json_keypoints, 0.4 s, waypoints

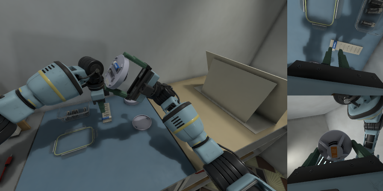R 514 74 320, -32 72 61, -26 56 -79, 99. L 617 199 83, -1 1 -100, 94 34 -1, 21. Base. Camera 213 0 470, 79 0 -61, 0 -100 0
{"right": {"points": [551.9, -12.5, 246.4, 529.2, 41.0, 367.0, 498.2, 107.1, 273.3]}, "left": {"points": [618.4, 198.3, 202.7, 635.8, 206.1, 82.5, 597.5, 192.3, 82.9]}, "base": [0.0, 0.0, 0.000]}

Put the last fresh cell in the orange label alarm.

{"right": {"points": [551.1, -12.6, 247.1, 527.2, 43.7, 363.8, 498.6, 104.2, 277.9]}, "left": {"points": [619.9, 187.4, 142.3, 637.8, 195.0, 22.2, 599.6, 181.0, 22.5]}}
